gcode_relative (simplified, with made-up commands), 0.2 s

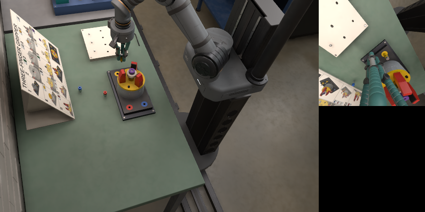R 393 -194 85, 0 0 -100, -100 -3 0, 13. Base. Camera 680 738 1138, -29 -49 -82, -93 33 12

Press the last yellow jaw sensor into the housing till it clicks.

G91 G1 X22.4 Y33.8 Z-2.7 A0.0 B0.0 C0.0 S7.8
